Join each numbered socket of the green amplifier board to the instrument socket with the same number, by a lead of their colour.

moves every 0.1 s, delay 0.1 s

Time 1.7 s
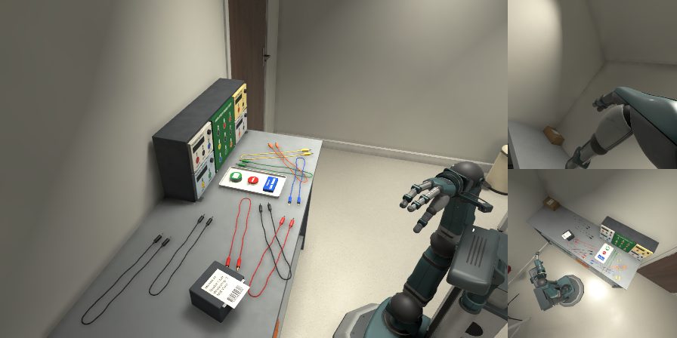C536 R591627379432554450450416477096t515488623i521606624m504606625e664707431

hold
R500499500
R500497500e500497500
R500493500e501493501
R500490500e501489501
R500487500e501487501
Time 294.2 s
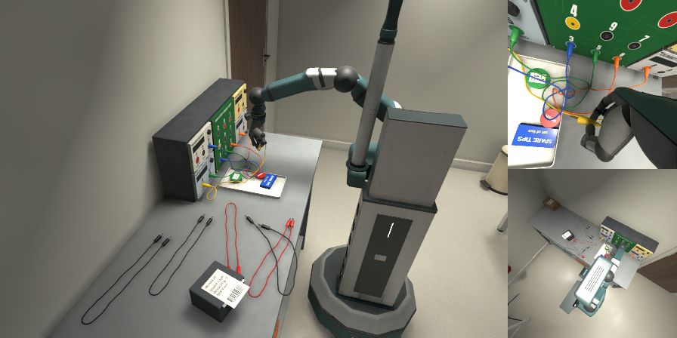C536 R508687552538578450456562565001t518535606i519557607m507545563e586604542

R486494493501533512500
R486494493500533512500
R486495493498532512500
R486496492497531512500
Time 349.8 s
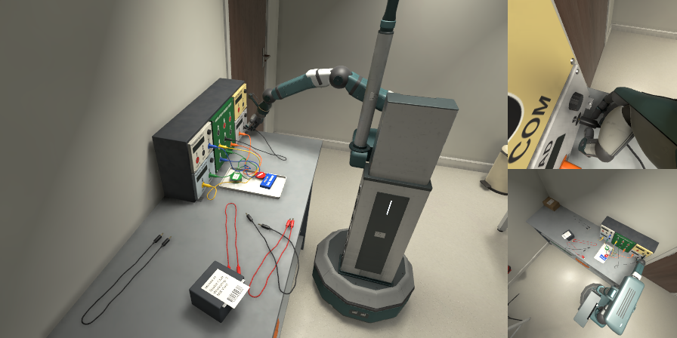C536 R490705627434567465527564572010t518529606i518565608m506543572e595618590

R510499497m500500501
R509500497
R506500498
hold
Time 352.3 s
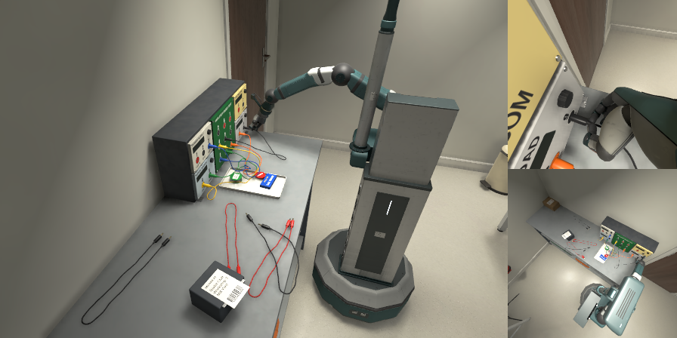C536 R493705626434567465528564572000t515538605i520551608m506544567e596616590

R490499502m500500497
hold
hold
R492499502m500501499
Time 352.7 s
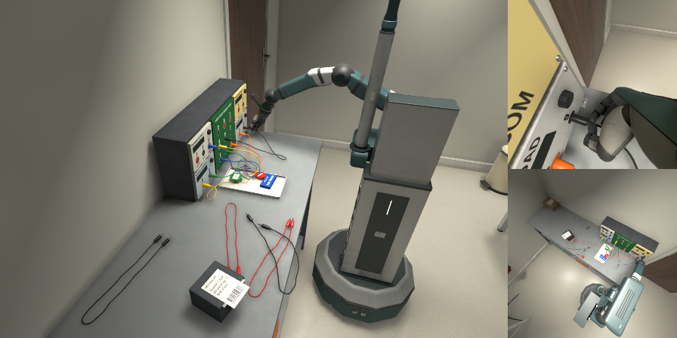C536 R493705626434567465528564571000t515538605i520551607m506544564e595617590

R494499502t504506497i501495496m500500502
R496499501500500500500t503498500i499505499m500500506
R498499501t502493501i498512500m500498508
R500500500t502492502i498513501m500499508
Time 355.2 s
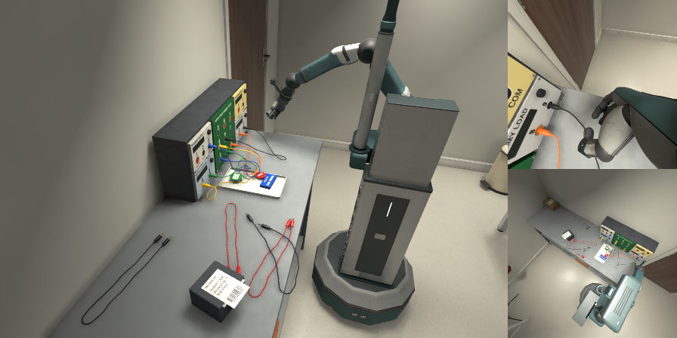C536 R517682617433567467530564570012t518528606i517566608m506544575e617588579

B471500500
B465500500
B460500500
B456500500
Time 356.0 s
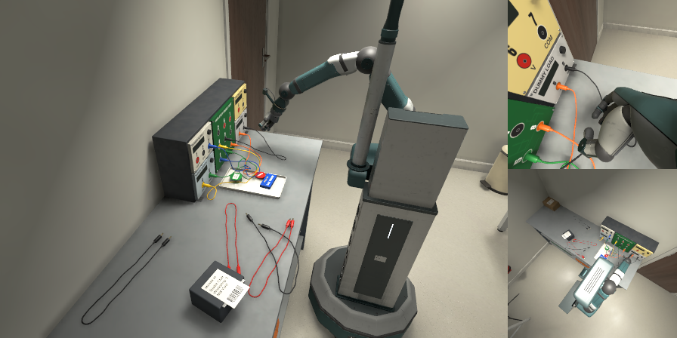C536 R506682583433567467530564571012t518528606i517566608m506544575e607588547

B437500500
B435500500
B432500500
B430500500
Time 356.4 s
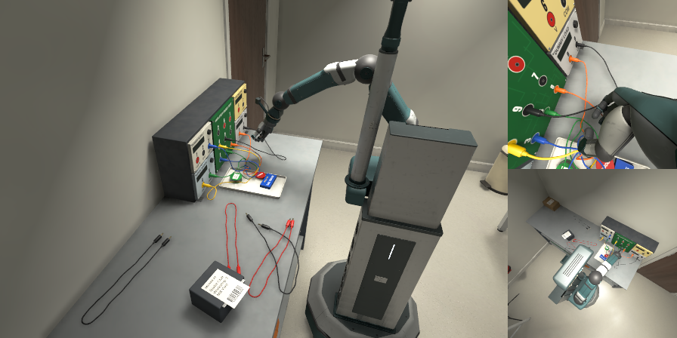C536 R498682556433567467530564570012t518528606i517566608m506544575e598588521

B429500500
B428500500
B427500500
B426500500
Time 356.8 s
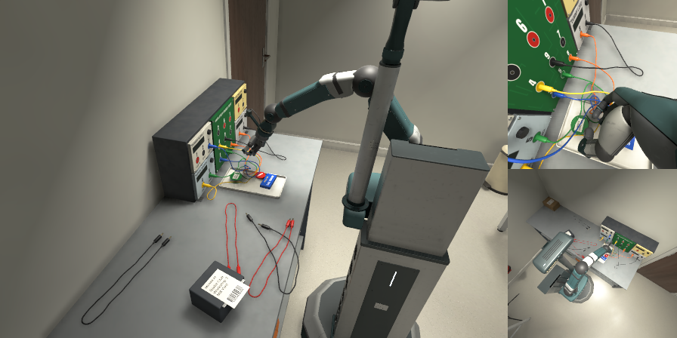C536 R489682526433567467530564570012t518528606i517566608m506544575e589588491

B427500500
B427500499
B429500499
B430500500
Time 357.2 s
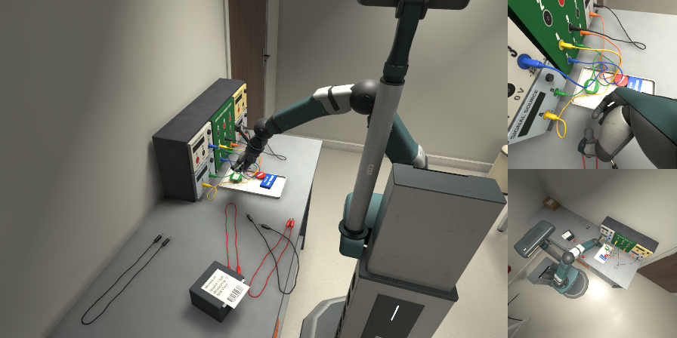C536 R479682495433567467530564570012t518528606i517566608m506544575e580588460

B432500500
B433500500
B436500500
B440500500
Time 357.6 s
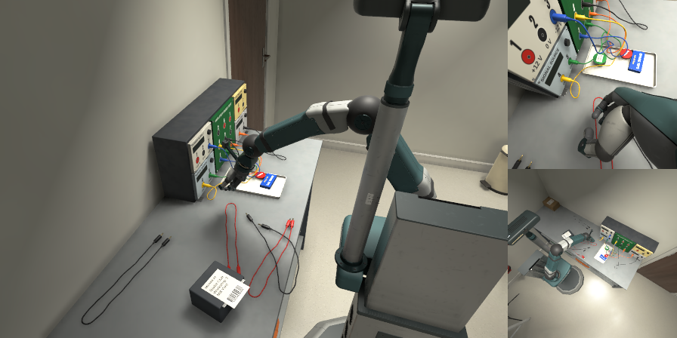C536 R470682466433567467530564571012t518528606i517566608m506544575e571588431

B443500500
B446500500
B450500500
B455500500
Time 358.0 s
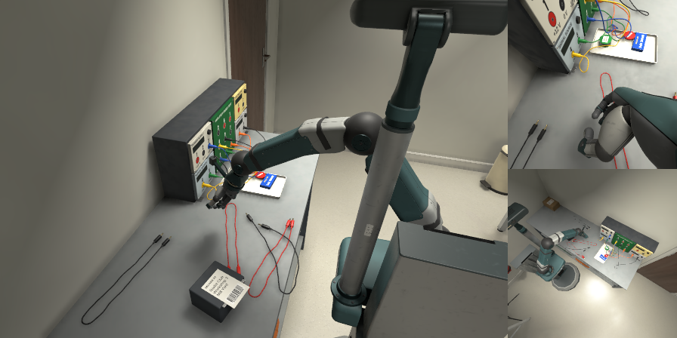C536 R463682442433567468530564571012t518528606i517566608m506544575e563588407

B460500500
B465500500
B469500500
B474500500
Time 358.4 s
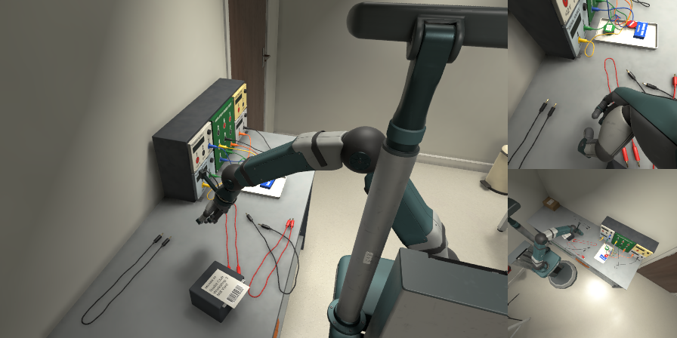C536 R458682426433567468530564571012t518528606i517566608m506544575e558588389

B479500500
B485500500
B491500500
hold
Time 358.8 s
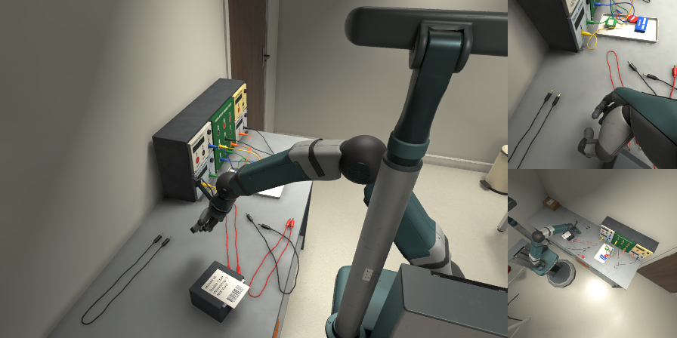C536 R455682418433567468530564571012t518528606i517566608m506544575e555588380

hold
hold
hold
hold
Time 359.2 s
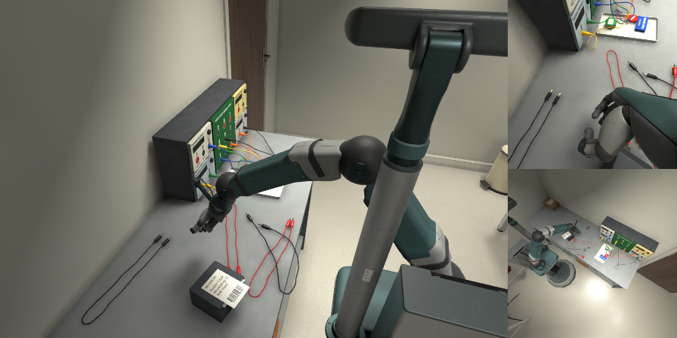C536 R455682418433567467530564570012t518528606i517566608m506544575e554588380

hold
R497502502502496500500
R493504503505490499500
R488506505507484499500
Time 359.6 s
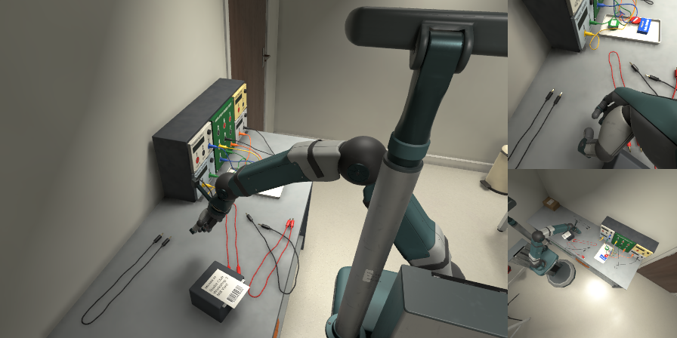C536 R454683418435568466527563573012t518528606i517566608m506544575e554588380

R484509507510480499500
R481510508512476499500
R479511509514473498500
R478511509515472498500
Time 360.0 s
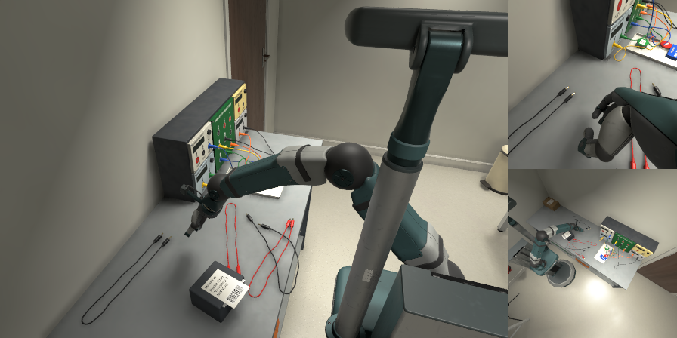C536 R447687421450575458502549587012t518528606i517566608m506544575e549594383

R478511508515472498500
R478511507515472497500
R478511506516472497500
R478511506516472498500
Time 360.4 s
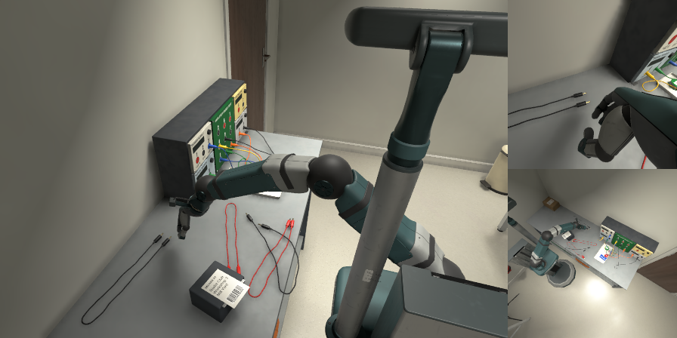C536 R438693425472587459465530589012t518528606i517566608m506544575e541603386

R479511506516473498500
R479511506517473498500
R479512506517473497500
R479512505517473497500
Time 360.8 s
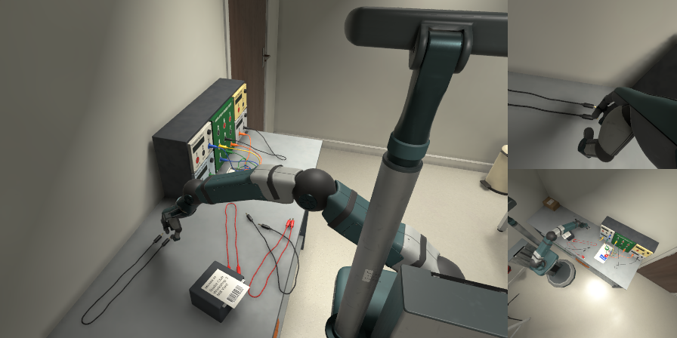C536 R430698428490596475431512571012t518528606i517566608m506544575e534614389

R480511504517474497500
R483510504516477498500
R485509504514480498500
R489507503511485498500
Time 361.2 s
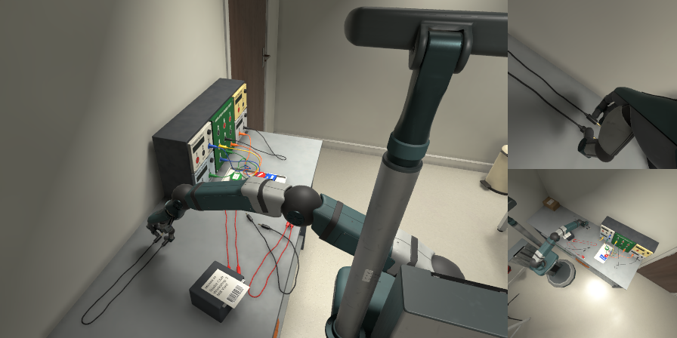C536 R422703431501600497410502543012t518528606i517566608m506544575e528627390

R493505501507490499500
R496501500504495500500
hold
hold
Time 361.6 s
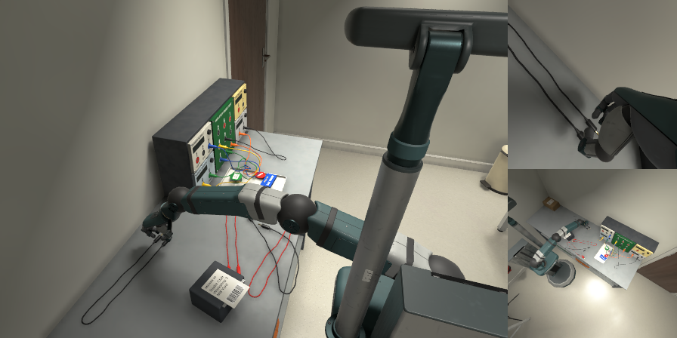C536 R419705432502600507405500530012t518528606i517566608m506544575e526634390

hold
R500508499
R500516498
R500520498
R500520499500500500500
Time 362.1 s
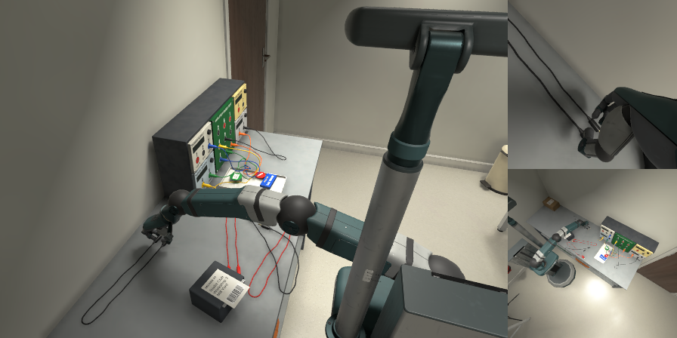C536 R419708432502600507405500530012t518528606i517566608m506544575e526636390

R501516501
R503511504500501500500
R504508507
R504505508500501500500
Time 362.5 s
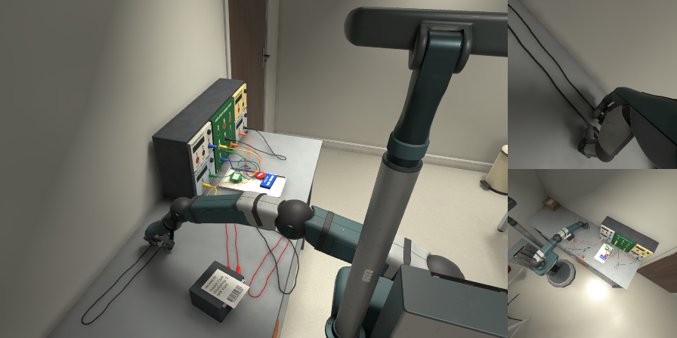C536 R419715433502600507405500531012t518528606i517566608m506544575e525639390

R503503506500501500500
hold
hold
Rt500505500i500495500
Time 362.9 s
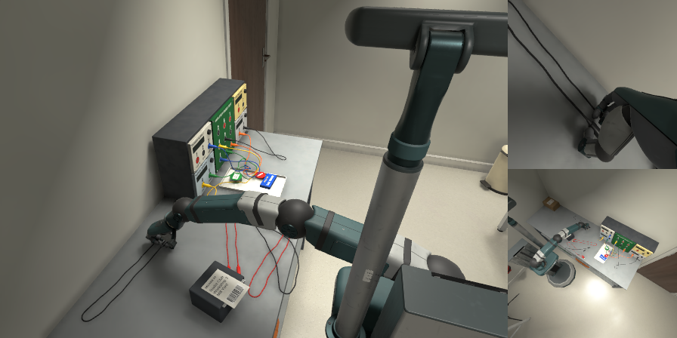C536 R420716435502600507405499532012t518528606i518566608m506544575e526639391

hold
R502503501
R502503501i501495500
Rt500501500
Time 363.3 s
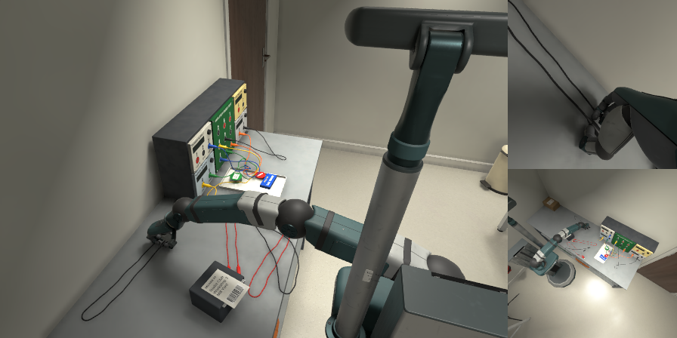C536 R420716435502600507405499532006t518532606i518562607m506544575e526639391

Rt500501500i501496500
Rt500503500
Rt500502499i500497499m500500499
Rt501506497i501494497m500500497
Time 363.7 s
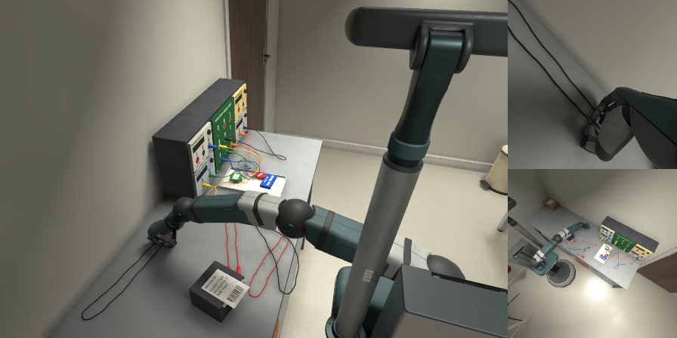C536 R420716435502600507405499532003t518533606i519559607m506544575e526639391

Rt501509495i501490495
Rm500500497
Rm500500497
Rm500500497
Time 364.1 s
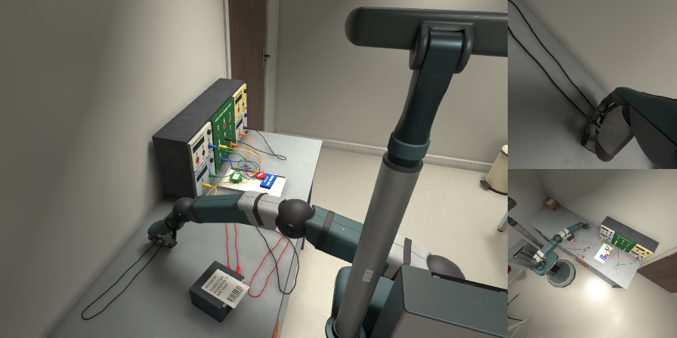C536 R420716435502600507405499532000t518535605i519557606m507544572e526639391

Rt501508496m500500497
Rm500500497
hold
Rm500500497
R501501501
R501494501m500500497
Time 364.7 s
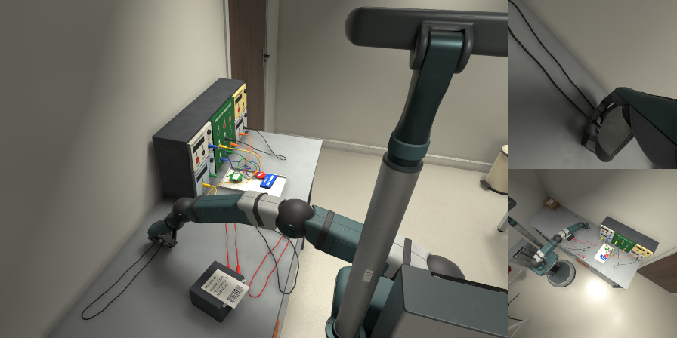C536 R420716435502600507405499532000t518535605i519557606m507544566e526639391

R503487502500500499500
R510484506501499498500t501507497i502492497m500501498
R517487511502497497500t501504499i501495499
R522492516503496495500t500503499i500496499
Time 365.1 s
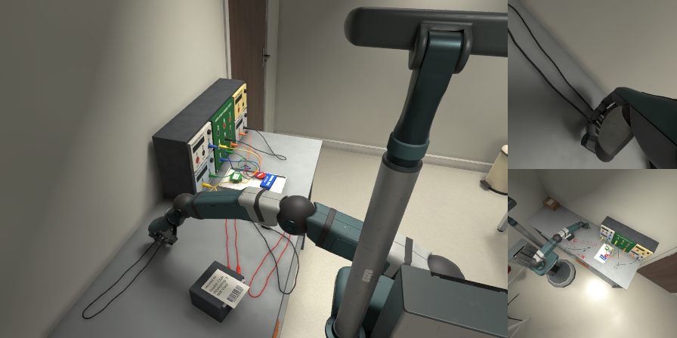C536 R422712436503600507405501531000t518535605i519557607m507544563e527635391

R526497518504496494500i500496498
R527499519504496495500
R528499519503496495500
R528499519503496494500
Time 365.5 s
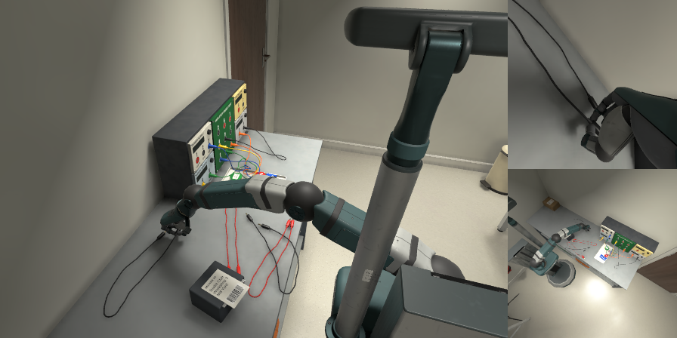C536 R433710444510599513404506526001t517535606i518557608m507545563e531627394

R527499519503496494500
R527499519503496494500
R528499518503496494500
R528498519502496494500
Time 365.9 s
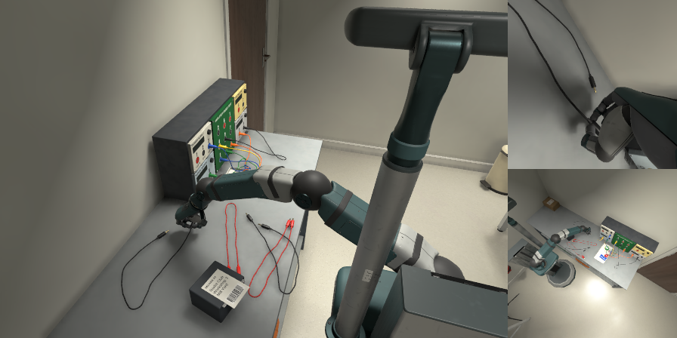C536 R445710452517597519403513520001t517535606i518557608m507545563e535621398

R527499519502496494500
R523502517502496495500
R518507513501497496500
R511510508
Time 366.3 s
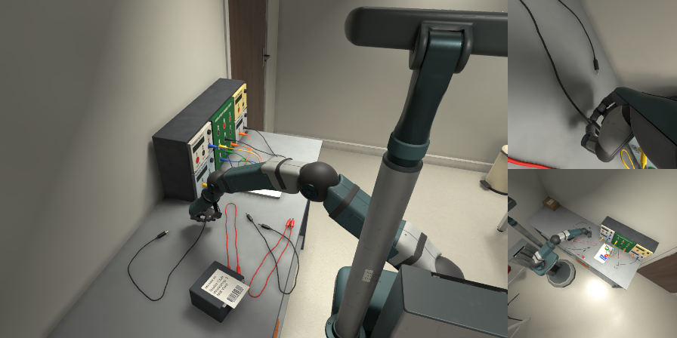C536 R457710460524594523403521515001t517535606i518557608m507545563e539618401

R505512503
R501509500
hold
hold
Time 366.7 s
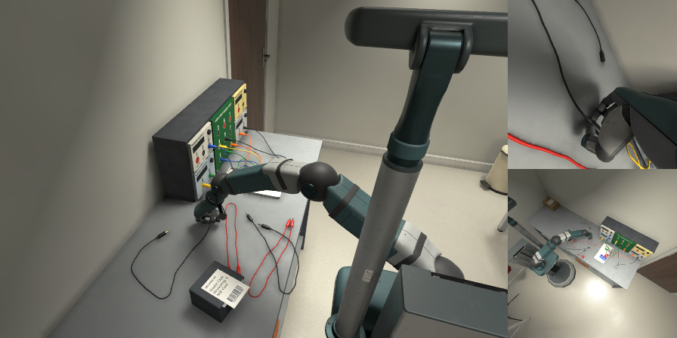C536 R460714462525594524404522514001t517535606i518557608m507545563e539619402

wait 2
R500499500t500503499i500497499
Rt500501500i500499500
R500498500t500499500i500501500
Rt500497500i500503500
R501497500t500495500i499505499
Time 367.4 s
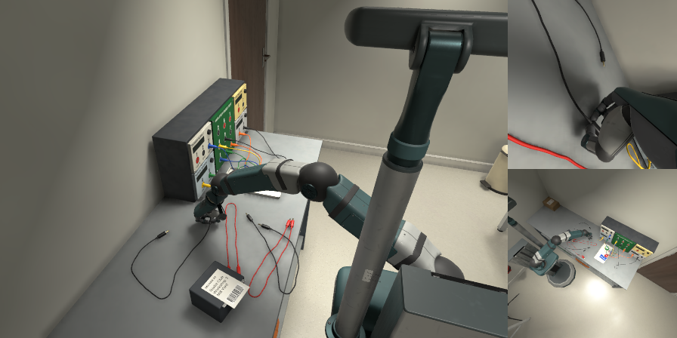C536 R460714462525594524404522514003t517534606i518558608m507545563e539619402

R501494500t500492501i499508499m500499505
R500487500t500496500i499506499m500499506
R500482500t500499500m500500506
R500481500m500500506
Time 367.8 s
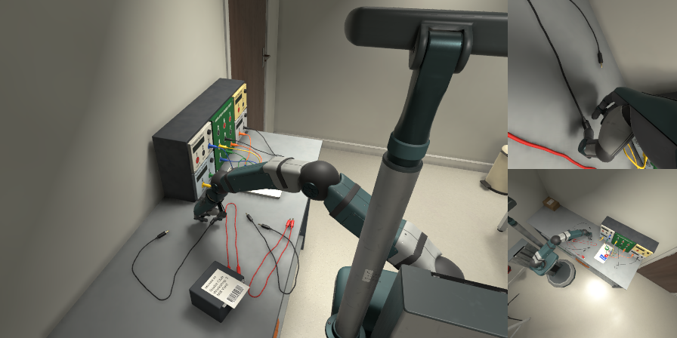C536 R460711462525594524404522514013t517527607i517565607m507544567e540617402

R501483500i500500501m500500505
R501490500m500499504
hold
R500500500i500499500
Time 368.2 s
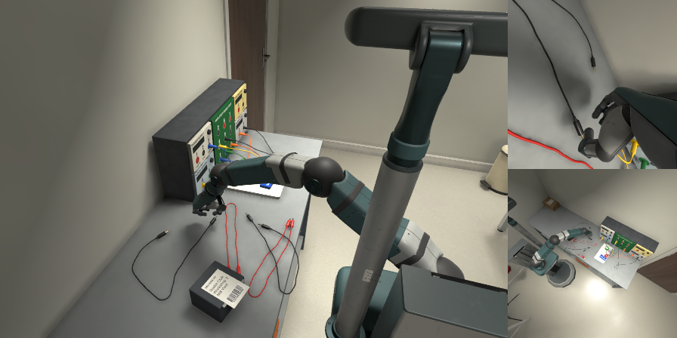C536 R460704462525594524404522514012t517528606i517566608m507544573e541614401

hold
R501499501501499500500
R504493505503499501500
R509485510505498503500
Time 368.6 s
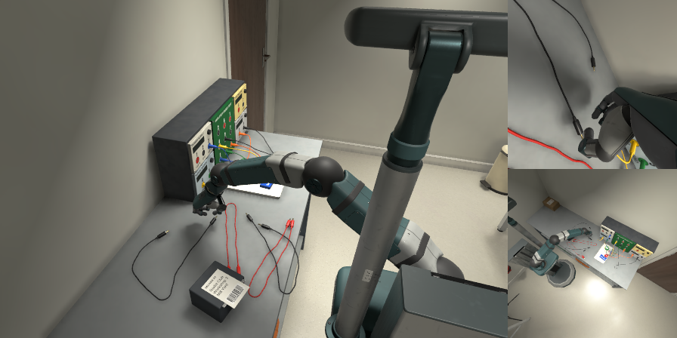C536 R460704462525594525403522513011t517528606i517566608m507543574e541614401

R515476516508497504500
R519468522510496505500
R520466524511496505500
R520468523512497505500
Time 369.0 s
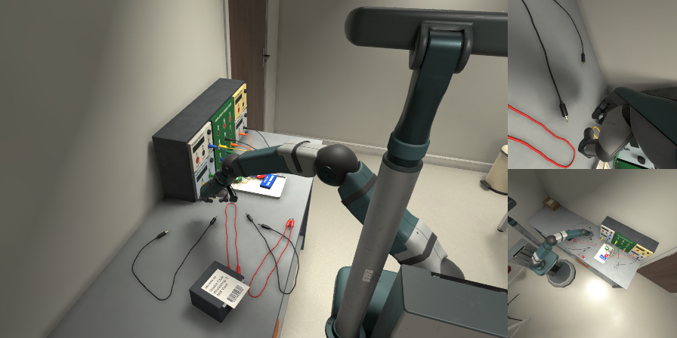C536 R466692470517591538402514511011t517528606i517566608m507543574e548605400

R516475518510498504500
R511482513507498502500
R506491507
hold
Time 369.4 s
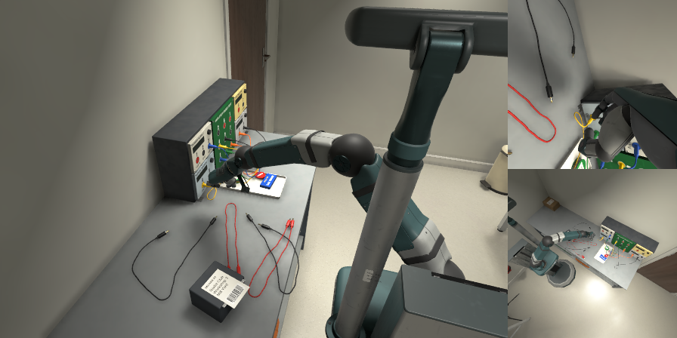C536 R472682477511586550401508509011t517528606i517566608m507543574e555597399

hold
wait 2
R500500500
B493500500
B482500501
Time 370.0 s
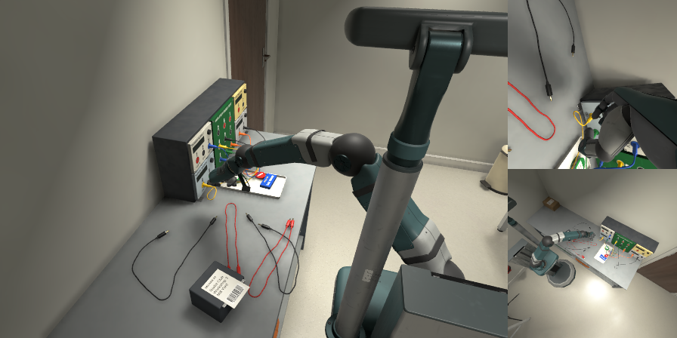C536 R472682478511586550401508509011t517528606i517566608m507543574e555597399

B470500502
B459500503
B449500503
B442500503
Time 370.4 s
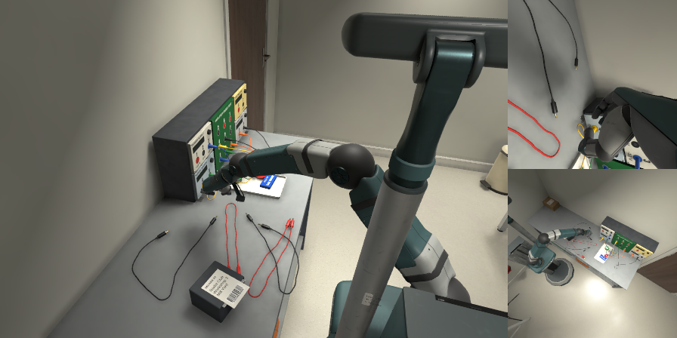C536 R467682463511586550401508508011t517528606i517566608m507543574e552597387

B438500504
B437500504
B438500504
B442500503
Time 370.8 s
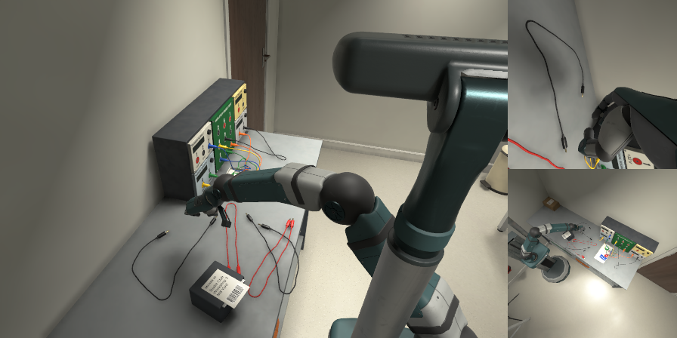C536 R458682435511586550401508507011t517528606i517566608m507543574e543597361

B448500503
B456500503
B467500502
B479500501
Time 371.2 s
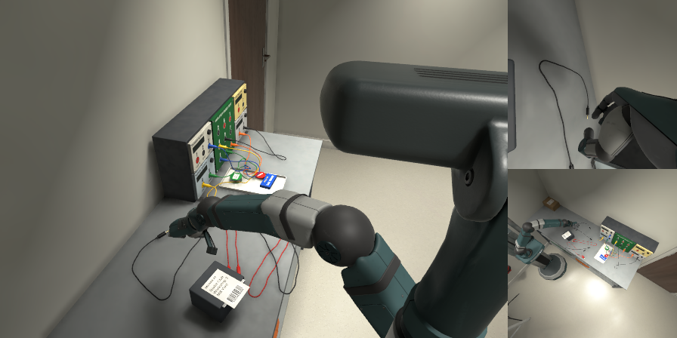C536 R451682413510586550401508506011t517528606i517566608m507543574e536597339

B491500500
hold
hold
R502502508501500500500 B500500500
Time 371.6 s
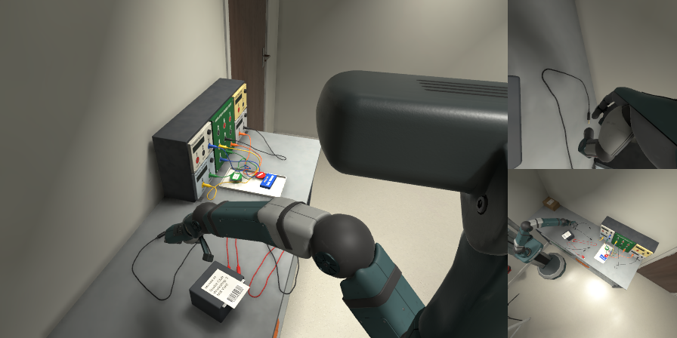C536 R450682410510586550401508506011t517528606i517566608m507543574e535597333

R503504516503501501500
R505507526504501502500
R507510535505502502500
R508512543507502502500
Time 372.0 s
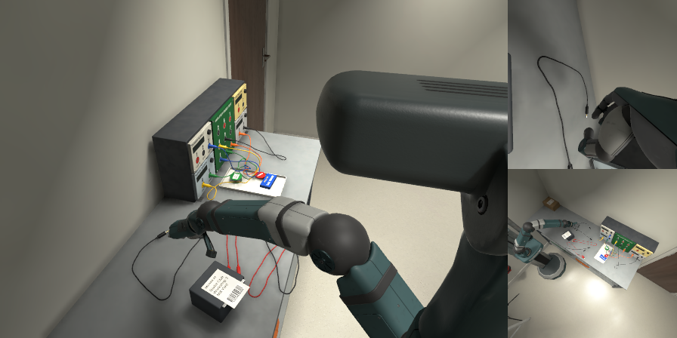C536 R451685418510584554401506508011t517528606i517566608m507543574e534599336

R509514548508502502500
R510514550509502502500
R510514551509502501500
R510514550509502501500
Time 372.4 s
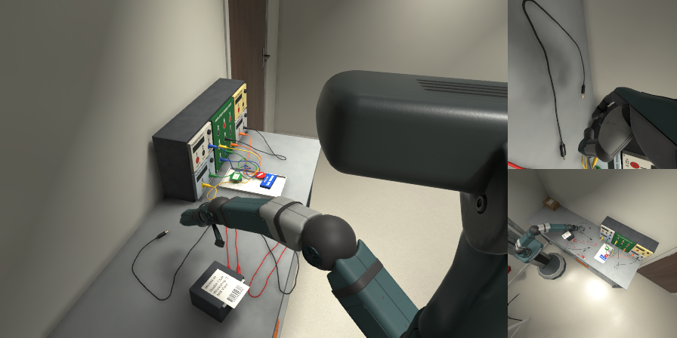C536 R455690440510577563401503512011t517528606i517566608m507543574e533609345

R510515548509502501500
R508519540508501501500
R506522530506501501500
R503520516504500500500
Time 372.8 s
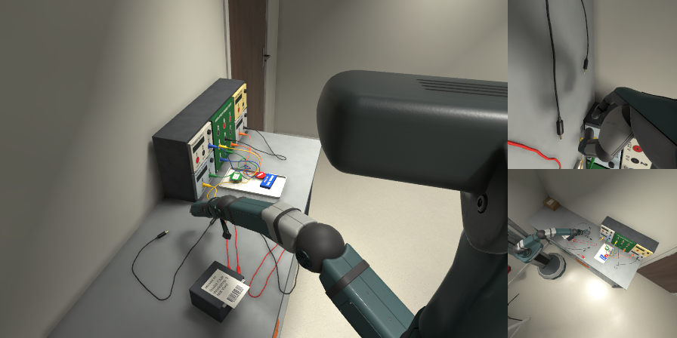C536 R459698459510570571401500514011t517528606i517566608m507543574e533624355

R501517505
R500509500
hold
hold
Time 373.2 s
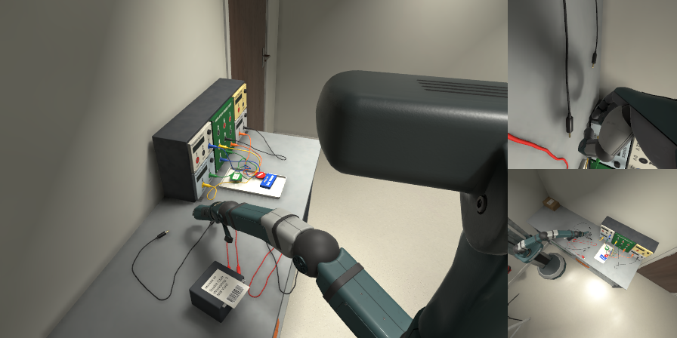C536 R459704462511568572401500514011t517528606i517566608m507543574e533632358

hold
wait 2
R501507501
R501513502
R501516502500501500500
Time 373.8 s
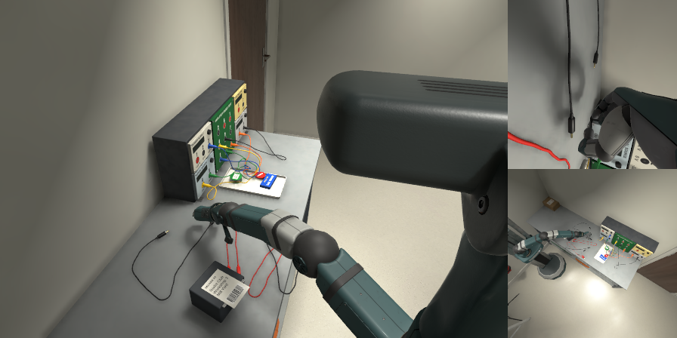C536 R459706462511568572401500514011t517528606i517566608m507543574e532632358

R501516501
R501513501
R501512500
R500510500
